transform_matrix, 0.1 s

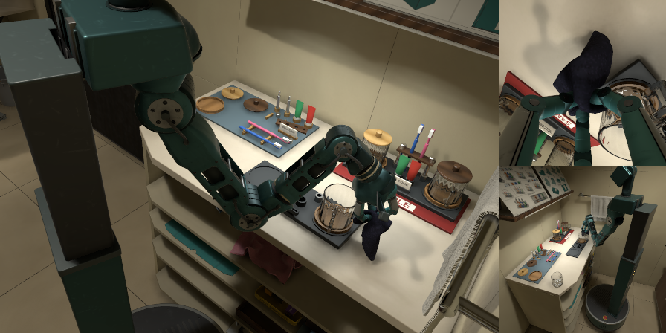R 523 -206 109, 32 -2 -95, -48 86 -18, 7, tips 0 -11 150, 12 7 152, -9 5 152. Base. Camera -155 -635 821, 44 64 -63, 86 -51 8
matrix: -0.814 -0.483 0.322 0.523 -0.515 0.857 -0.017 -0.206 -0.268 -0.179 -0.947 0.109; gripper: 0.007; thumb: 0.000 -0.011 0.150; index: 0.012 0.007 0.152; middle: -0.009 0.005 0.152
base: 0.000 0.000 0.000

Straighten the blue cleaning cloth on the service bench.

matrix: -0.778 -0.563 0.278 0.517 -0.596 0.802 -0.045 -0.226 -0.197 -0.200 -0.960 0.116; gripper: 0.033; thumb: 0.000 0.014 0.133; index: -0.025 -0.014 0.120; middle: 0.028 -0.016 0.117
